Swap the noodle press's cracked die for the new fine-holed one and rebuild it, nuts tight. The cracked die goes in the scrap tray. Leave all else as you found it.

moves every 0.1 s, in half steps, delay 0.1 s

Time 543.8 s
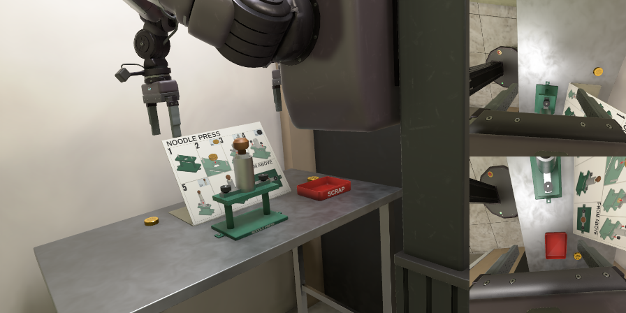C511 R543524530500600500442500582098e612436516 L457528470500600500442500582110e448440398

R414504444 L497578497e485536523
R410504441 L501562498500500500460e482544520
R410504441 L503542497500500500461
R412504441e407500483 L503518497
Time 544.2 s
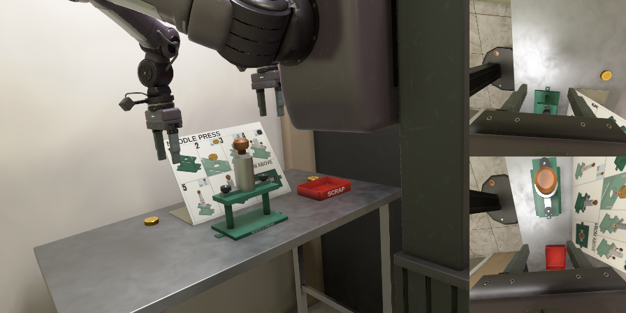C511 R523525518501600500442500582070e593435515 L457543470500600500442500582061e445447401

R416510442e408504479
R430536452 L505498497
R451564466
R475574485
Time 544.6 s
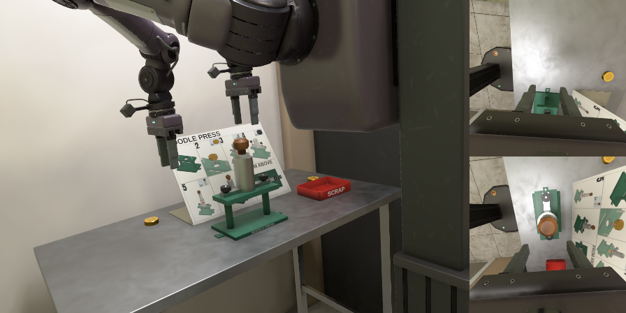C511 R504534506501600500442500582070e575439512 L457545469500600500442500582044e444447401

R494574498
R504558501 L504498501
R506540500
R505520497e494508500
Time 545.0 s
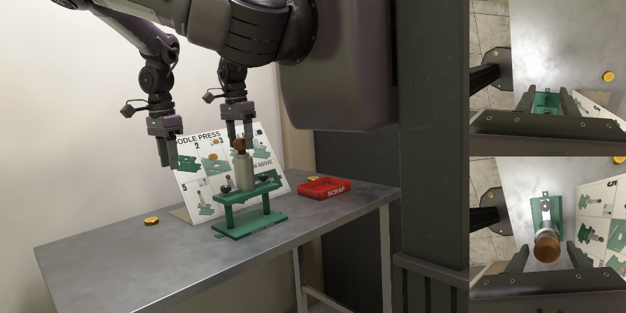C511 R503546506500600500442500582070e571446515 L457545470500600500442500582044e444447402

hold
hold
R504498501500500500460
hold
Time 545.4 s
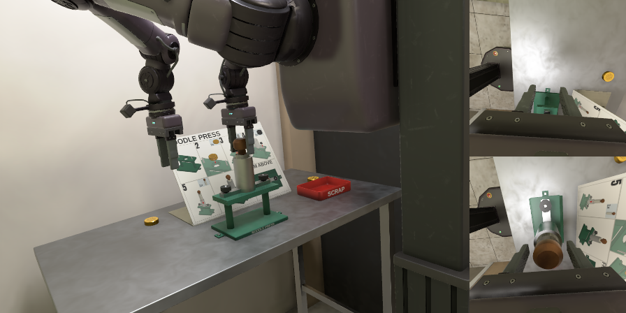C511 R503548506500600500442500582070e571446514 L457545470500600500442500582044e444447401

hold
hold
hold
hold
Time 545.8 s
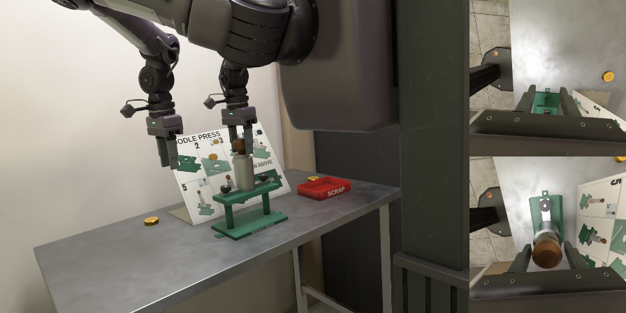C511 R503548506500600500442500582047e571446514 L457545470500600500442500582044e444447402

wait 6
L504498499
hold
hold
hold
R502470499 L511498505500528500500
R502440499 L520498512500560500500e503502521
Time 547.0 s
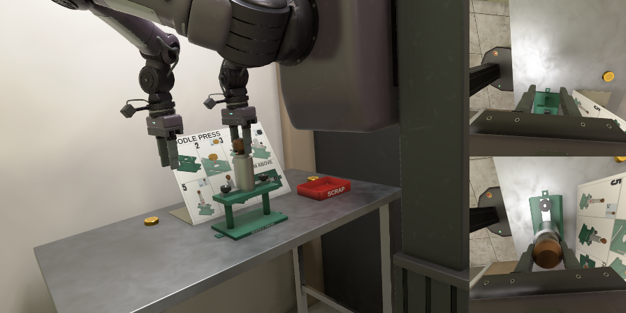C511 R503547506500600500442500582045e572445514 L457545470500600500445500583044e445447402

R504412499 L524498517501582502500e503504526
R504398499 L528498520501596502500
R506388502 L530498519500602500500
R514396510 L530498520500602500500e510500534
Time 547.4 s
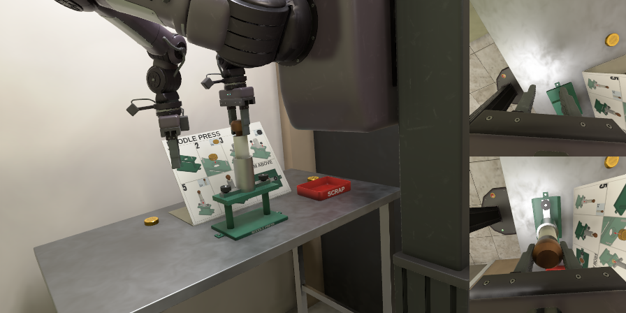C511 R503525506500600500442500582045e577435511 L463545475500600500518500598044e446446408

R534444536 L530498520500602500500e510502534
R554504562e545500516 L529500522500604500500e516490533
R565536574e548514528 L529500524500604500500e518488532
R564548571e544522528 L529498522499602502500e511500530
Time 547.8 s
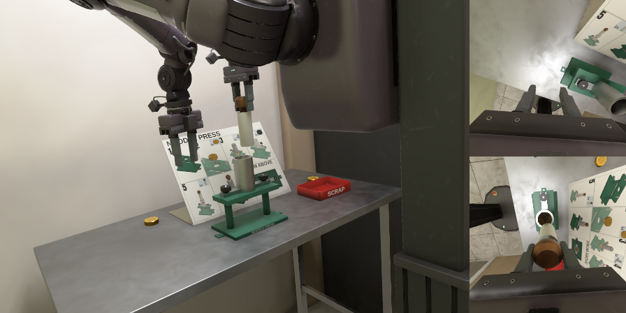C511 R511520516500600500442500582045e587433513 L468545479500600500577500564044e449444414

R559556564e536528528 L530498520502602501500
R555562556e530532527 L528498518500602500500
R552564553 L526498517500602500500
R549566555e527548530 L528498520500604500500
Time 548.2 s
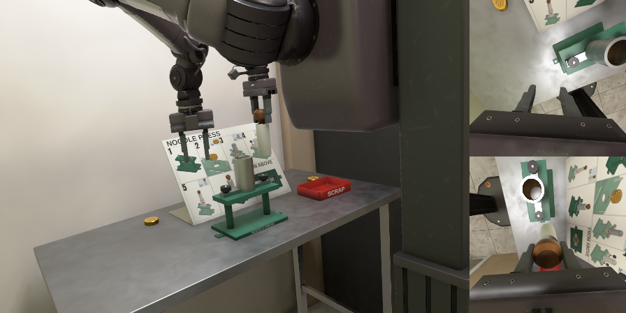C511 R524534530500600499442500582045e596440519 L474545484500600500600500490044e453442420

R546570552e526564534 L528500520500604500500e517500529
R543576549e523566531 L528500520500602500500
R532584536e512566526 L526500519500602500500
R521590522e501566521 L526500519500604500500e527490530
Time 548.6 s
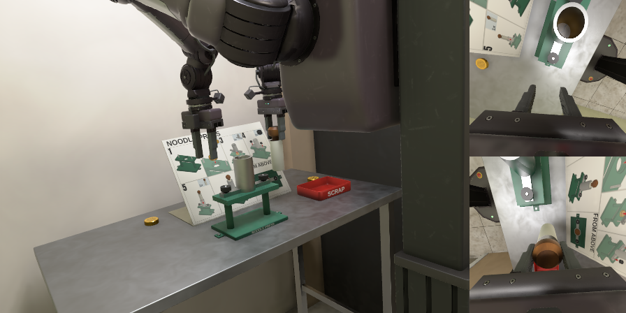C511 R534551542500600500442500582045e601454526 L480545489500600500562500422044e459440426

R512590509e490562516 L528510518500602500500e518508532
R504584499e488564513 L530526519500594500500e519516538
R499566496 L524556517500562500500e519528546
R499546498 L521580514500528500500
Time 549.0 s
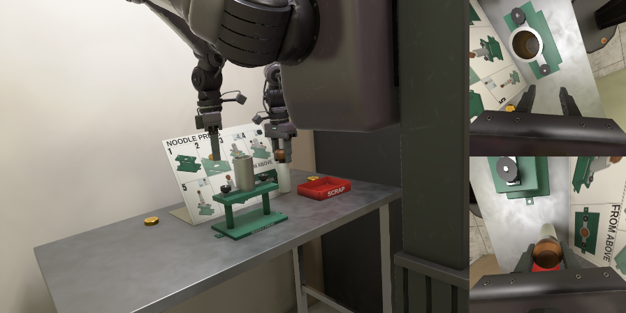C511 R536571544500600500442501582045e600467529 L486550494499600500495500400044e463443434

R499532498 L515580506
R501522496 L506566502e495554526
R499508496 L502550499502500499500e486552513
R499500496500500500525 L500538494502500499471e493538511
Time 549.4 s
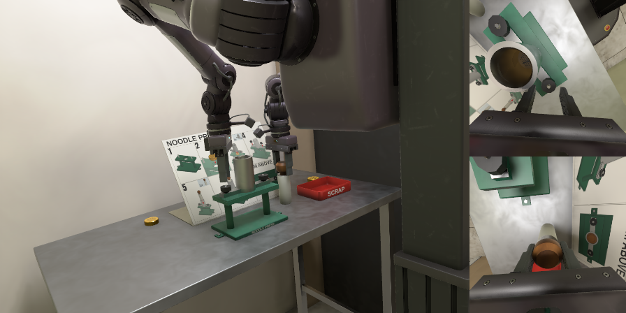C511 R536578545500600500442500582045e598470529 L489567496500600500488499401044e463454440

L499520496e500520508
Le501510504
R501500496
hold
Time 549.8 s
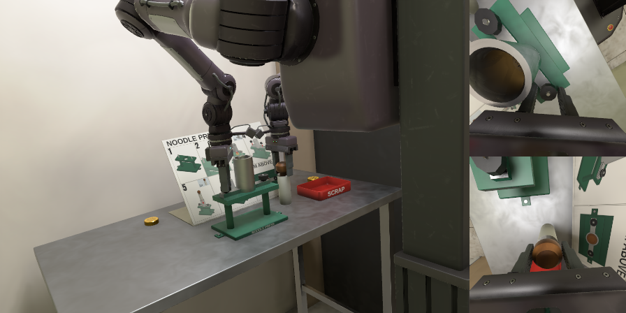C511 R536578544500600500442500582065e598470529 L489571495500600500488500401030e462456441

hold
hold
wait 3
R499498498
R497498497
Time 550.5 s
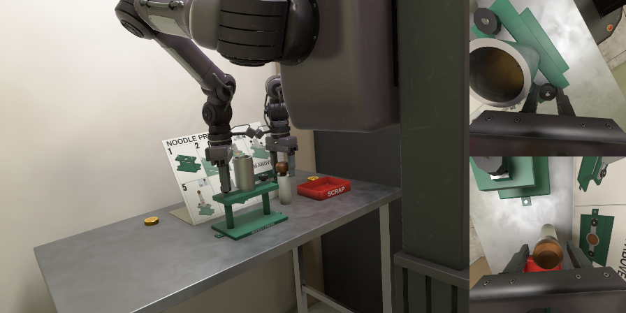C511 R536578544500600500442500582070e598470529 L489571495500600500488500401030e462456441

hold
hold
hold
R501472498 L502496501500452500500
R501442498 L502496499500402500500
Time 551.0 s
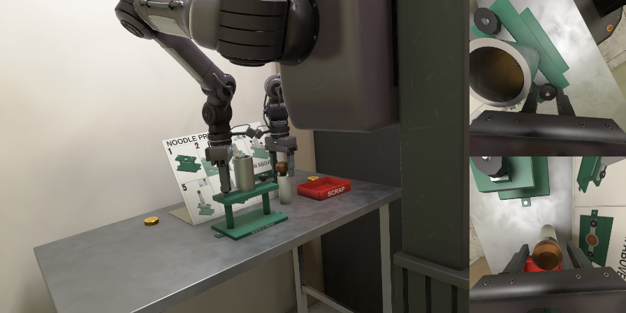C511 R536577544500600499442501582070e599469529 L489571495500600500493500400030e461457441

R501420498 L502496499502384501500
R506408493500500500474 L503496497502382501500
R519408482 L503496497502384501500
R534416472e542456489 L503496497502384499500
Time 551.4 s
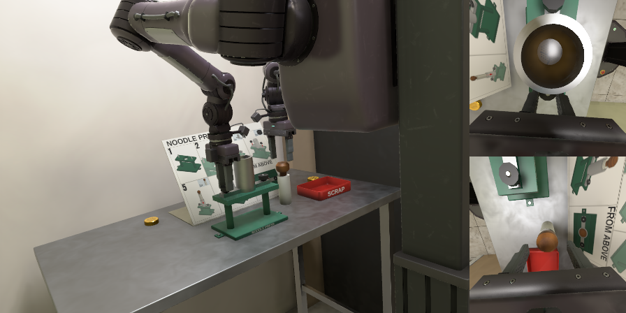C511 R536559544500600500442500582070e605460528 L489571496500600499572500431029e457465439

R547434465e549468488 L503496497502384499500
R552452462e550484491 L505496495502384501500
R542468468500500500500 L505498495500384500500
R527478478 L505498495500384500500
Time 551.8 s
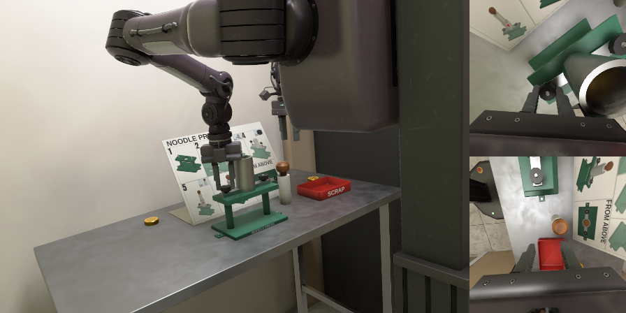C511 R546546537500600500442500582044e618455525 L489571496500600500599500512029e455472437

R513488489 L505498495501384498500e500512500
R503496495 L507498496501384498500e501498502
L507498496501384498500e501498502
L507498496501384498500e503506503
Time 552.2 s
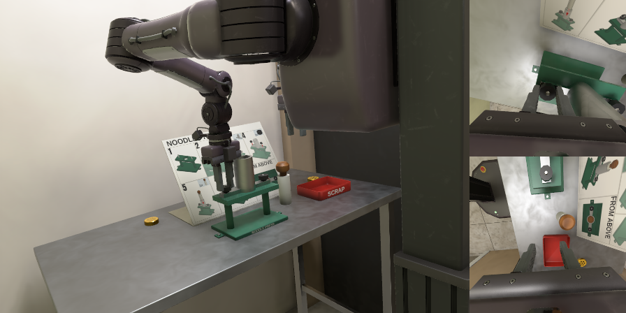C511 R548544535500600500442500582044e619455525 L488571496499600500553500585029e454473437

L507498496501384498500e503504503
L509498498502384499500e503504503
R502498499 L509498498502384499500e501498502
L509498498502386499500e501502502
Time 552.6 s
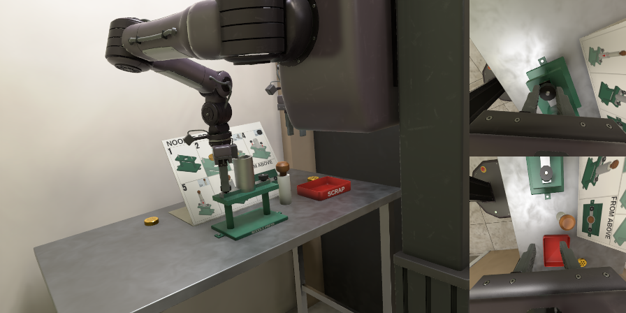C511 R548544535500600500442500582044e619455524 L488570495499600500467500594029e454473437

L509498498502386499500e500500500
L508498500502384499500e503500503
L506498500502384499500e500504500
L506498500502392499510e500506500
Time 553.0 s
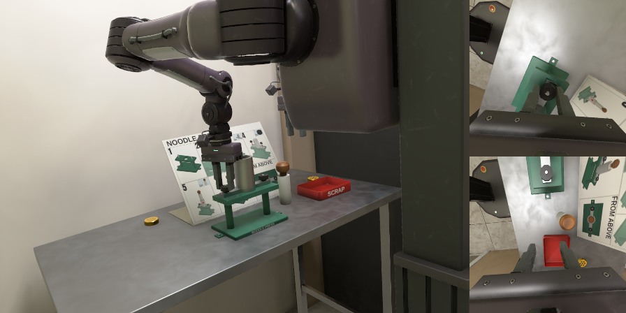C511 R548544535500600500442500582044e619455524 L488570495499600499406500534029e454473437

L506498500502434499500
L506498500502478501500
L506498500502496501500
hold
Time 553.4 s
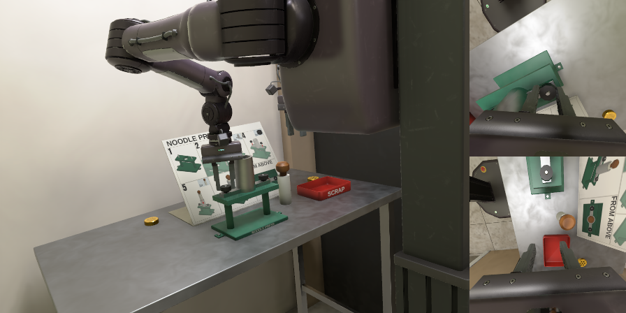C511 R548544535500600500442500582044e619456524 L489570496499600500400499494039e454473437

hold
L499498496500508500500
L499498498500550500500e505486505
L499498498500594500500
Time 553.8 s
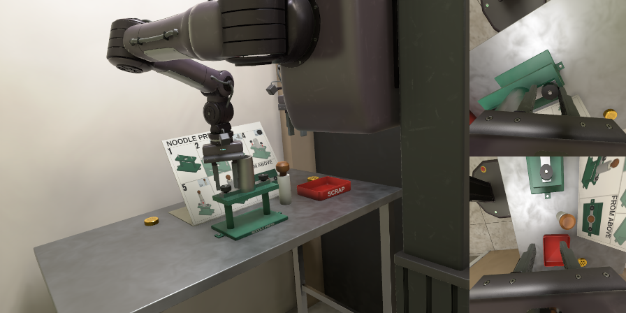C511 R548544535500600500442500582044e619455524 L489570496500600500400500502039e455472437

L501500498500612500500e512470509
L501500496500616500500
L499498498500616500500
L499498496500614500500e516470510
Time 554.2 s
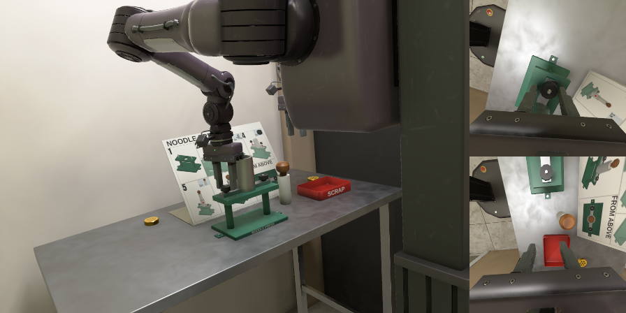C511 R548544535500600500442500582044e619455524 L489570496500600500436500577039e457466438

L499498496500614500500
L501498498500616500500
L501498498500616500500
L499498498500616500500e512484508
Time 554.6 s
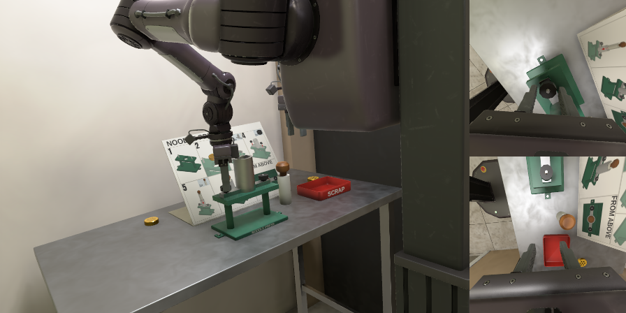C511 R548544535500600500442500582044e619455525 L489570496500600500519500598039e460459440

L499498496500614500500e507494504
L499498496502614501500e505496503
L499500498500614500500e501502502
L501500498500616500500e499506502
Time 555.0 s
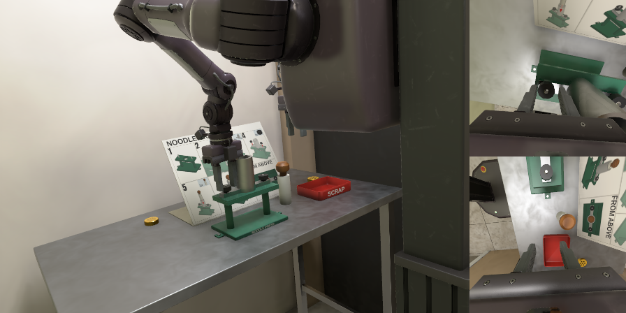C511 R548544535500600500442500582044e619455524 L489570496500600500593500537039e461457441

L501500496500616500500e501504502
L499498498500616500500e501502502
L501498498500616500500e499506502
L501498496500614500500e499504502
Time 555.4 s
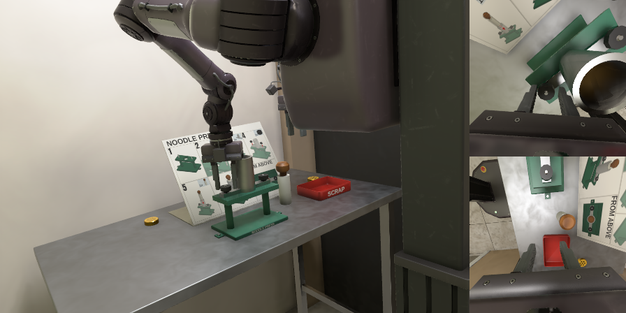C511 R548544535500600500442500582044e619455524 L489570496500600500592500461039e461458441

L499498496500614500500e501502502
L499498498500616500500e503500503
L499500498500616500500e505498503
L501498498500608500475e501502502
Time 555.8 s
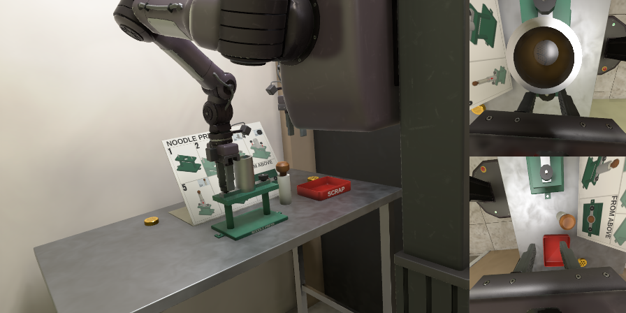C511 R548544535500600500442500582044e619455524 L489570496500600500528500404039e461457441

L501498496500566500500
L499500496500522500500
hold
hold
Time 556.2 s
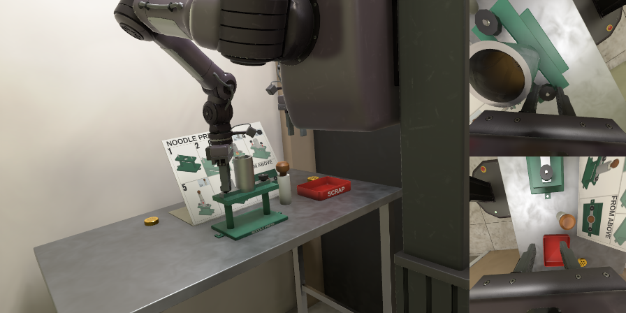C511 R548544535500600500442500582044e619455525 L489570495500600500487500401030e461457441

hold
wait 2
L501498498502450501500
L501498498502400501500
L501498498502386499500
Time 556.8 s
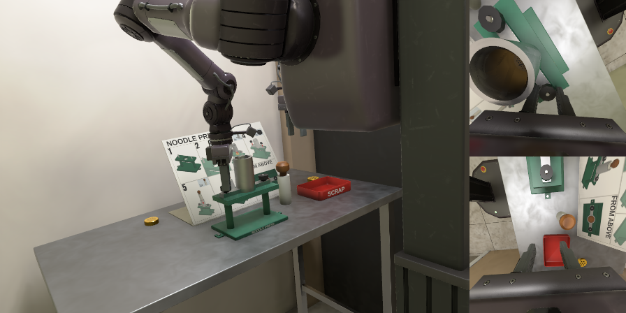C511 R548544535500600500442500582044e619455524 L489570496499600500514500401030e460460440

L501498496502386499500
L501498496500384500500
L502498494500384500500
L502498494500384500500
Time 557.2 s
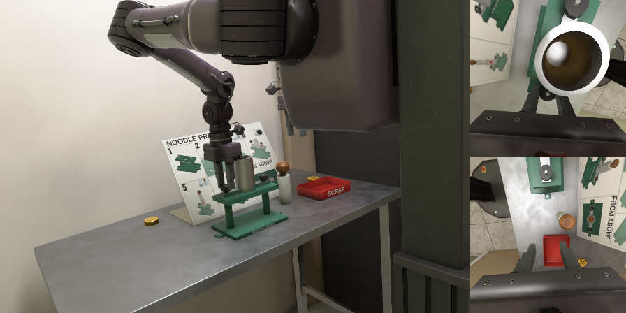C511 R548544535500600500442500582044e619455524 L489570496500600500586500448030e456468438

L504498493500386500500
L504500493500386500500e493524496
L506500491500386500500e501506502
L506500491501386498500e500508500
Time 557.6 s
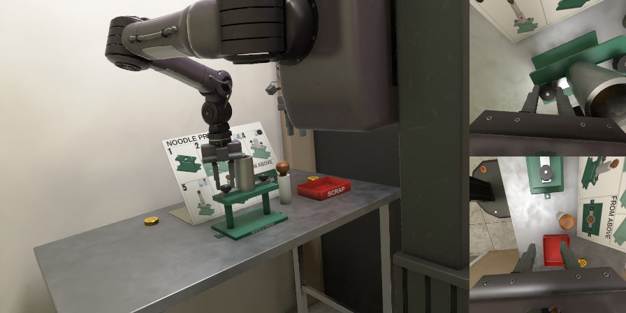C511 R548544535500600500442500582044e619455524 L488570496499600501594500534030e454472437

L508500492499384498500e501502502
L508500494499384498500e506504508
L510500494501386498500e503502505
L509500496501386498500e505506505
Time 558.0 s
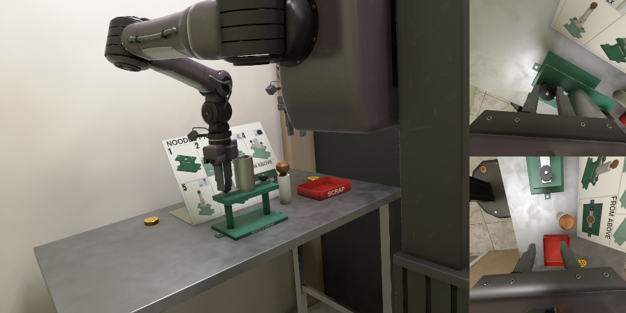C511 R548544535500600500442500582044e619455525 L488570496499600500532500595029e454472437

L509500496501386498500e501500502
L509500498501386498500e499506502
L509500498501386498500e499504502
L509500498502384499500e503498503
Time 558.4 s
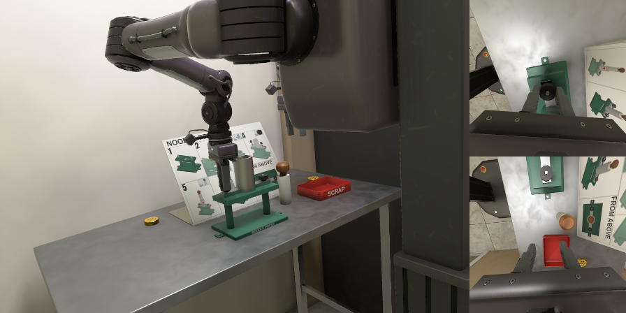C511 R548544535500600500442500582044e619455525 L488570495499600500447500585029e454473437

L508500500502384499500e503500503
L508500500502386499500e501502502
L508500502502394499510e501500502
L506500502502434499500
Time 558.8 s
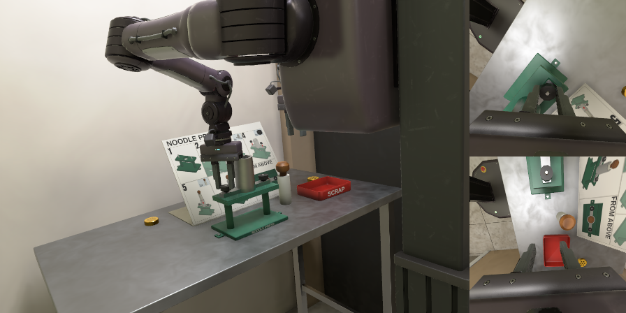C511 R548544535500600500442500582044e619455524 L488570495499600500401499513029e454472437

L506500502
hold
L502500499500508500500
L501498496500550500500
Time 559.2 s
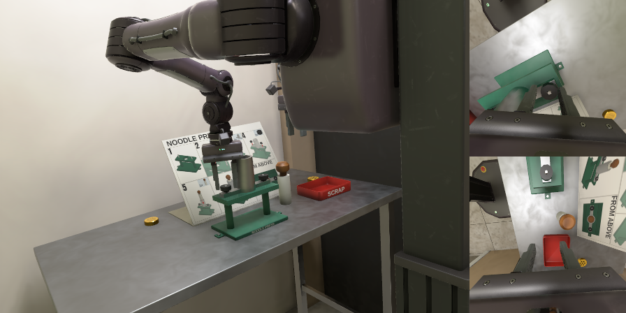C511 R549544535500600500442500582044e619455524 L489570496500600500400500495039e454473437

L499498496500594500500
L499498496500612500500e512470509
L501498498500614500500
L501498498500616500500
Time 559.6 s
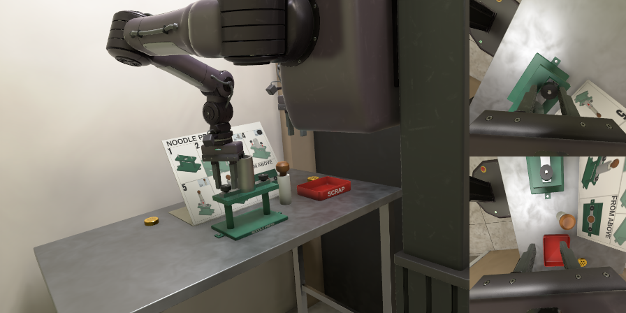C511 R548544535500600500442500582044e619455524 L489570496500600500420500560039e456467438

L501498498500616500500e516470510
L499498498500614500500
L499498498500614500500e520470512
L499498496500616500500
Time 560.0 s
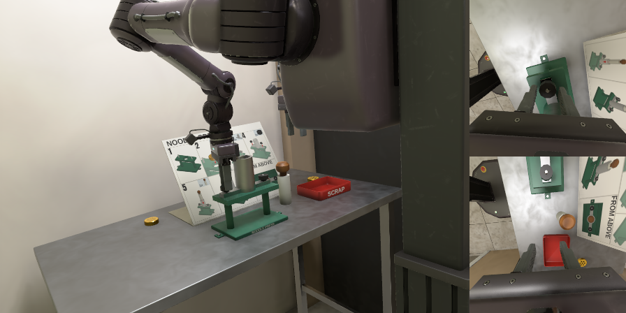C511 R548544535500600500442500582044e619455525 L489570496500600500496500600039e460460440

L499498496502616501500e511486505
L501500498502616501500e505496503
L499500498500614500500e507498506
L499498498500616500500e499504502
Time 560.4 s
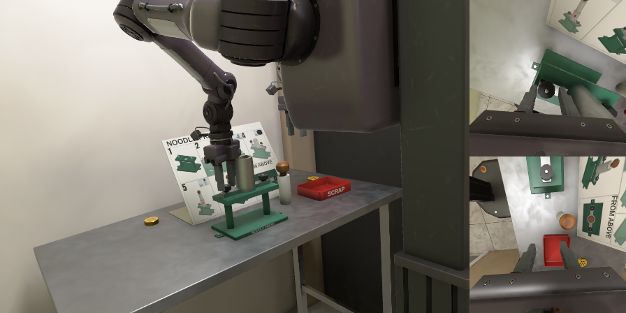C511 R548544535500600500442500582044e619455524 L489570496500600500575500566039e461457441

L501498496500616500500e498508501
L501500496500616500500e501502502
L499500498500616500500e503502503
L499498498500614500500e499506502
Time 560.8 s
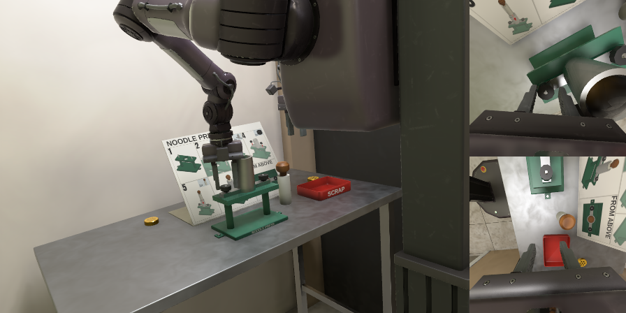C511 R548544535500600500442500582044e619455524 L489570496500600500598500482039e461457440

L501498496500614500500e501502502
L501498496500616500500e501502502
L501498498500616500500e503500503
L499498498500614500500e501504502
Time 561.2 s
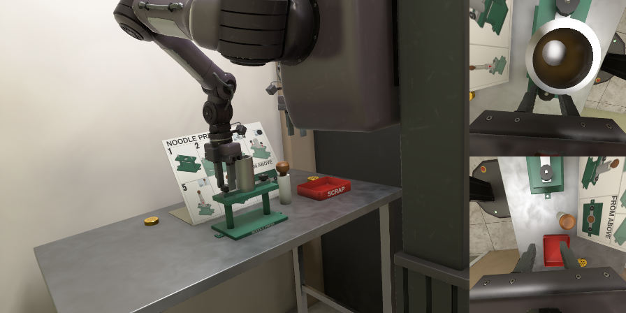C511 R548544535500600500442500582044e619455524 L489570496500600500548500412039e461457440

L499500496500606500475e499506502
L501500496500566500500
L499498498500522500500
L501498498
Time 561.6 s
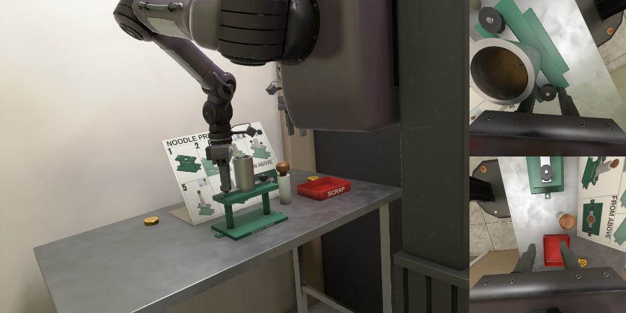C511 R548544535500600500442500582044e619455524 L489570495500600500488500401031e461457441

hold
hold
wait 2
L501498498502452501500
L501498498502402501500
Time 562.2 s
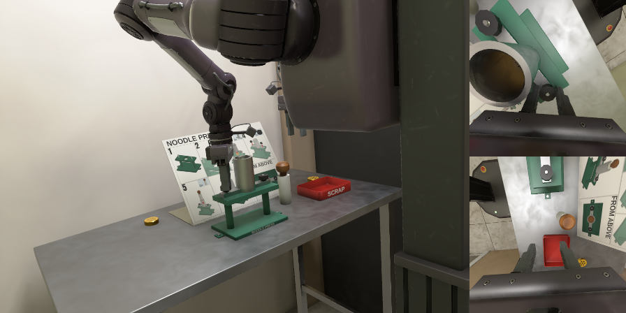C511 R548544535500600500442500582044e619455524 L489570495500600500493500400030e461458440

L501498498502384501500
L499498496502384501500
L501498496502386501500
L502498494502384501500
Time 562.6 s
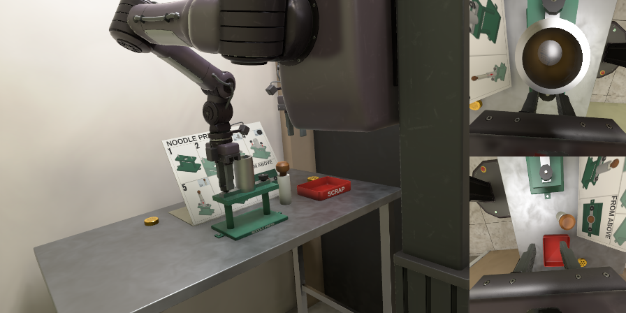C511 R548544535500600500442500582044e619455524 L489570496500600500579500439030e457466439

L502498494502384501500
L504498493500386500500
L504498493501384498500e495526497
L506498491501384498500e500506500
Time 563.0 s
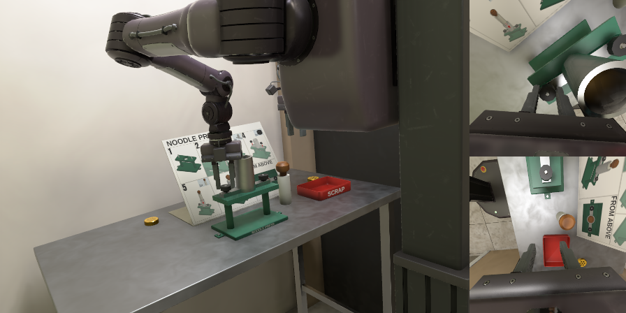C511 R548544535500600500442500582044e619455524 L488570496499600500599500513030e454472437

L506498491501386498500e503508503
L508498492499386498500e503502505
L510498492501386498500e503504505
L510498494501386498500e501500502
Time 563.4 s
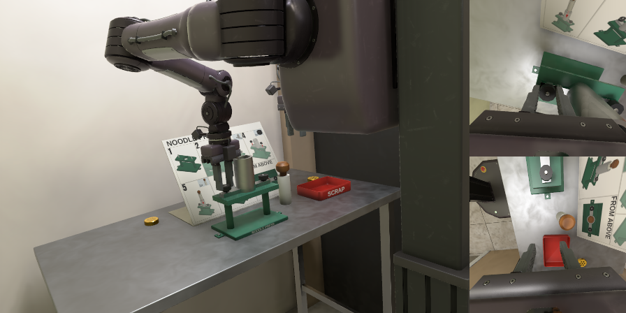C511 R548544535500600500442500582044e619455525 L488570496498600500543500590030e454472437

L512498495501384496500e503506503
L511498497501384496500e501504502
L511498497503386497500e500506500
L511498499503386497500e503500503
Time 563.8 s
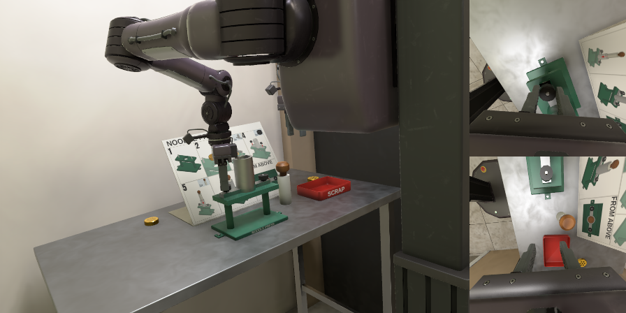C511 R548544535500600500442500582044e619455524 L488570495499600500466500594030e454472437

L510498501502386499500e501500502
L510498501502386499500e505502505
L510498503502386499500e501504502
L508498502502394499510e501500502
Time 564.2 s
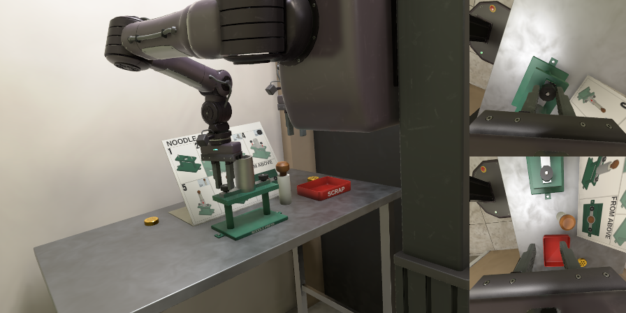C511 R548544535500600500442500582044e619455524 L488570495499600499406500534030e454472437

L507498504502434499509
hold
L505498503502498499500
hold
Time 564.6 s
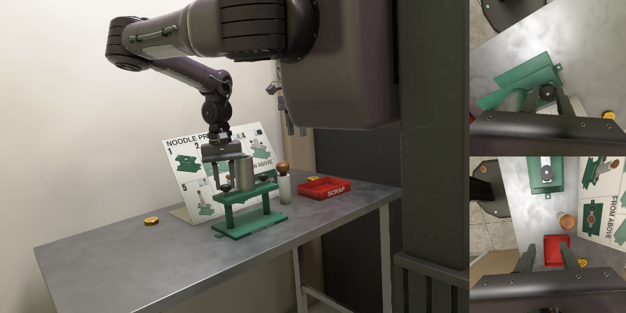C511 R548544535500600500442500582044e619455525 L489570495500600499400500494031e454472437

hold
L501498496502508501500
L499498496500550500500
L499498496500594500500
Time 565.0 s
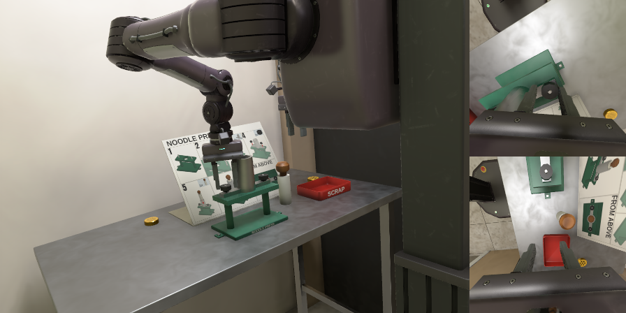C511 R549544535500600500442500582044e619455525 L489570496500600500400500502039e454471437

L501498498500612500500e512472509
L501500498500614500500
L501498498500614500500e516468510
L501498496500616500500
